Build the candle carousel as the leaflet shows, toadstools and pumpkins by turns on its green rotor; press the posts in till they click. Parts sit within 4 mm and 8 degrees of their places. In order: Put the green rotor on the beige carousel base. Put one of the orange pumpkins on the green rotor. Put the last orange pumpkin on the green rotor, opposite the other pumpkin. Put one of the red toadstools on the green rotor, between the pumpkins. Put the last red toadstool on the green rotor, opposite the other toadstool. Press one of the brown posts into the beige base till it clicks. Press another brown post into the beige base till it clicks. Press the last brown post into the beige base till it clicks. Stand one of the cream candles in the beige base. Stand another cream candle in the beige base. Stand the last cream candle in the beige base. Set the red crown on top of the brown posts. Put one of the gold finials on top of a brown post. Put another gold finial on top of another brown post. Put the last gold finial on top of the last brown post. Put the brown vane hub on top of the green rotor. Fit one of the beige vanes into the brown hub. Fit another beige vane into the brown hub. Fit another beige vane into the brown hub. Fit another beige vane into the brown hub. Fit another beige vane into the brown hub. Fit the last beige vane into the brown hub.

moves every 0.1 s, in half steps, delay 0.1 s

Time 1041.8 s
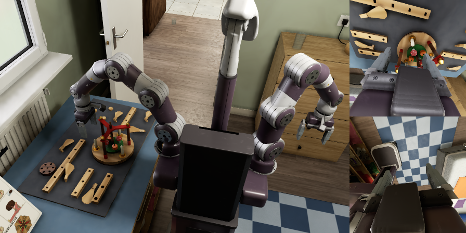C540 R660718475500600500598500479094e618619451 L409747505502600499526500597086e465642486

R504502500 L407566448506498523500
L405566447506498523500
L405566445504498523500
L407564446504498523500
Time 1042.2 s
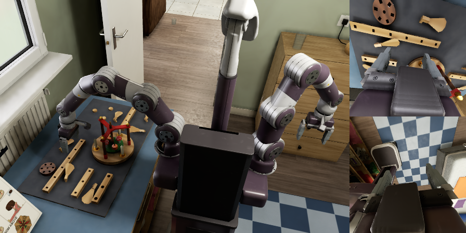C540 R660717475500600500598500479094e618619451 L388761494488599502524501597086e453653480

L411562446504498521500
L421554451504498517500
L434548459503500512500
L453538469
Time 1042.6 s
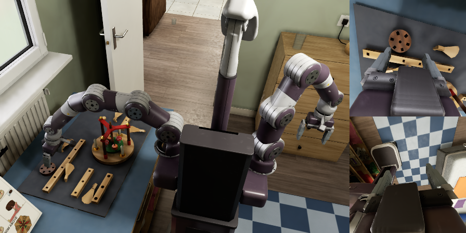C540 R660717475500600501598500479094e618619451 L369773483477597505523501597086e442669474

L474530481
L489516491
hold
hold
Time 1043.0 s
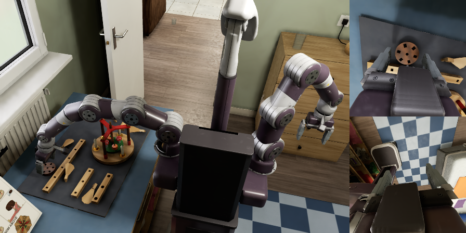C540 R660717475500600500598500479094e618619451 L362779479475597505523501597086e438680471

hold
hold
L506500501
L504500502
hold
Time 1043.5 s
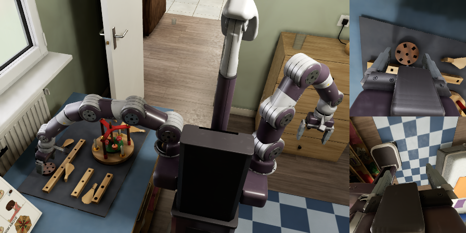C540 R660717475500600500598500479094e618619451 L362779479475597505523501597086e438680471

hold
hold
L510516497502498500500
L510532497
